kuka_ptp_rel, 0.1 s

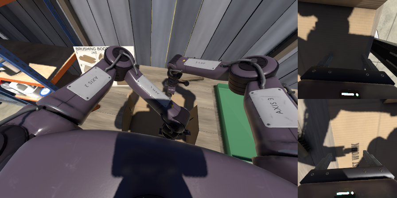R joints 87 6 -121 61 -63 15 58, 544 -59 51, -6 0 -100, -100 -2 6, 100. L joints 84 -8 -117 107 -66 -13 115, 240 -64 49, 0 0 -100, -100 -2 0, 90. Torso joints 828. Base. Camera 122 12 681, 49 10 -87, 19 -98 0

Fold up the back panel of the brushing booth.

R: PTP_REL {A1 -0.72, A2 -0.24, A3 -0.30, A4 -0.83, A5 0.47, A6 -0.10, A7 -0.34}
L: PTP_REL {A1 -0.71, A2 -0.15, A3 -0.69, A4 -0.78, A5 0.56, A6 -0.50, A7 -0.60}
